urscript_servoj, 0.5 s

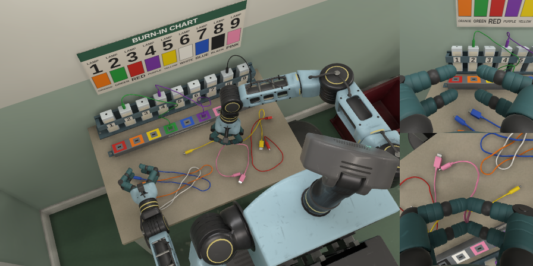R joints 83 11 -101 85 97 -75 13, 404 42 942, -19 10 -98, 50 86 -1, 0, tips 19 -4 109, 19 6 110, -19 6 110, -19 -5 109. L joints -48 24 16 124 36 6 83, 422 366 975, 100 0 -9, 0 -100 0, 22, tips 19 19 109, 19 -19 109, -19 -19 110, -19 19 109. Torso joints 774. Base. Camera -32 303 2125, 39 -14 -91, -37 -93 -1
servoj([1.4567, 0.1924, -1.7571, 1.4854, 1.6940, -1.3092, 0.2195]) # right
rq_move(255) # right
set_thumb([0.019, -0.004, 0.109]) # right
set_index([0.019, 0.006, 0.110]) # right
set_middle([-0.019, 0.006, 0.110]) # right
set_ring([-0.019, -0.005, 0.109]) # right
servoj([-0.8300, 0.4245, 0.2851, 2.1559, 0.6281, 0.0990, 1.4437]) # left
rq_move(204) # left
set_thumb([0.019, 0.019, 0.109]) # left
set_index([0.019, -0.019, 0.109]) # left
set_middle([-0.019, -0.019, 0.110]) # left
set_ring([-0.019, 0.019, 0.109]) # left
set_torso([0.774])
set_base([0.000, 0.000, 0.0000])

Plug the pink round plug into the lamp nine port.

servoj([1.3070, 0.2717, -1.7765, 1.2637, 1.6741, -1.2241, 0.0014]) # right
set_thumb([0.019, 0.002, 0.104]) # right
set_index([0.019, -0.005, 0.101]) # right
set_middle([-0.019, -0.004, 0.101]) # right
set_ring([-0.019, 0.004, 0.102]) # right
servoj([-0.8313, 0.4253, 0.2854, 2.1558, 0.6280, 0.1008, 1.4442]) # left
rq_move(205) # left
set_base([0.000, 0.000, 0.0001])
